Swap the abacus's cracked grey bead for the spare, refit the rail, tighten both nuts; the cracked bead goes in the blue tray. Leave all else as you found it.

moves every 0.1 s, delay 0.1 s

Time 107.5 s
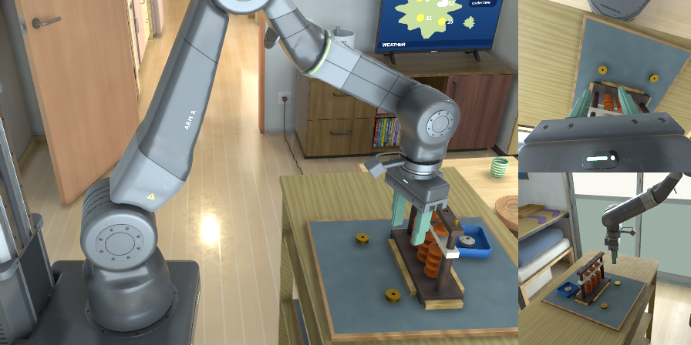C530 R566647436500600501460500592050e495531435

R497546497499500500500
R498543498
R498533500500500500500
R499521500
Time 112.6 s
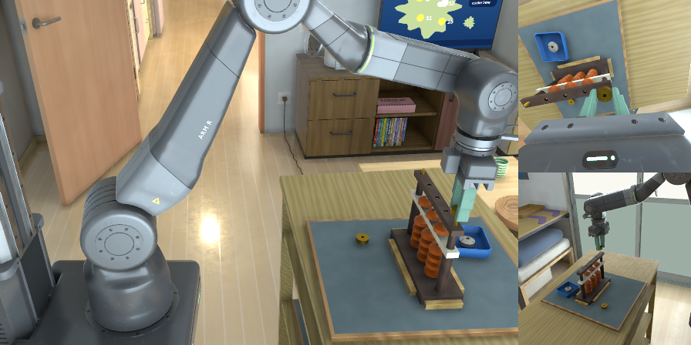C530 R588631437501600500497500400027e502536435

hold
hold
hold
R499501499
R499503499
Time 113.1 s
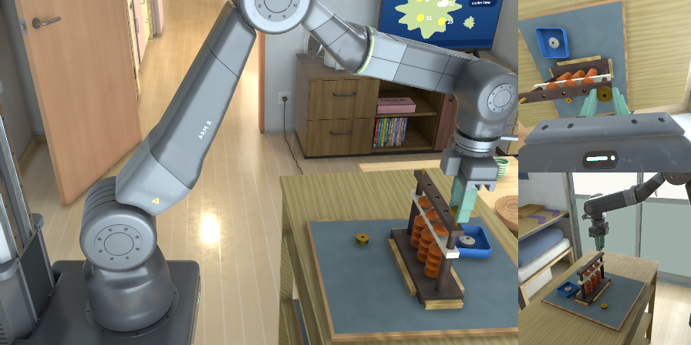C530 R588631437500600500499500400027e503536435

R499504499
R499504499
R499504499
R499504500
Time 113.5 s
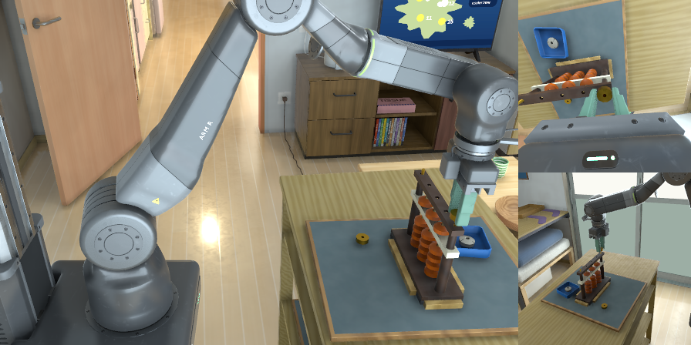C530 R588633436500600500499500400027e503536435

R499505500
R499503499
R499501499
hold
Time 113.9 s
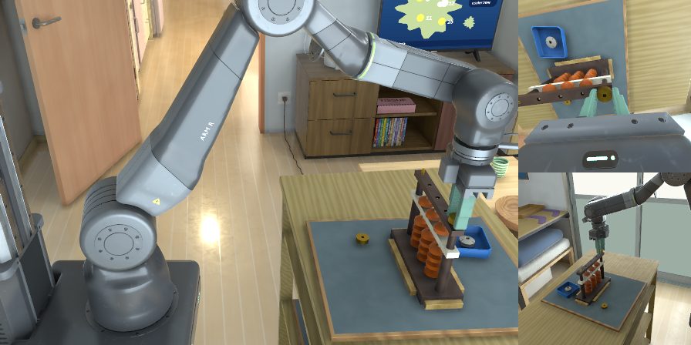C530 R588635436500600500499500400027e504537435

hold
R499500499500523500500
R499500499500546500500
R499500499500553500500
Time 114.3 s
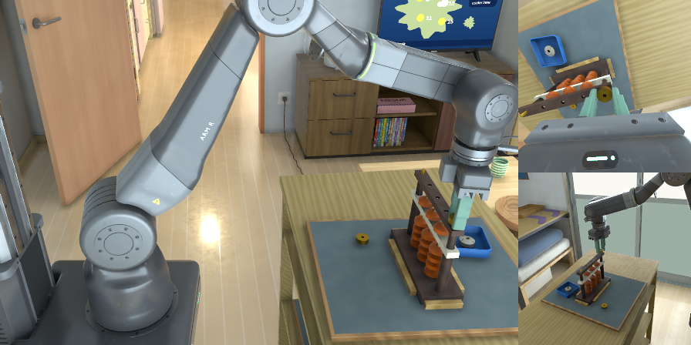C530 R588635437500600500465500406027e504537435

R499500499500553500500
R499500499500553500500
R499500499500553500500
R499500499500554500500
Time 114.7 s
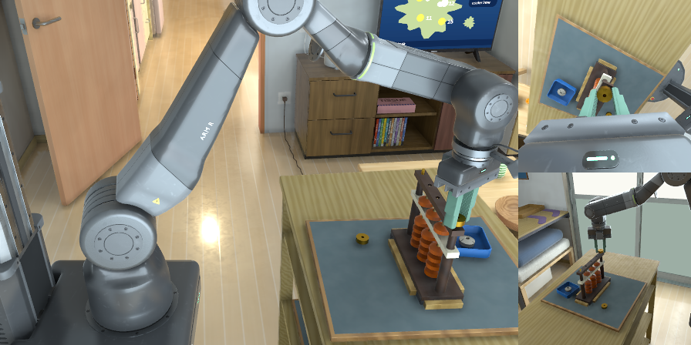C530 R588635437500600500408500462027e504537435

R499500499500554500500
R499500499500553501500
R498500499500553501500
R498500499500553500500
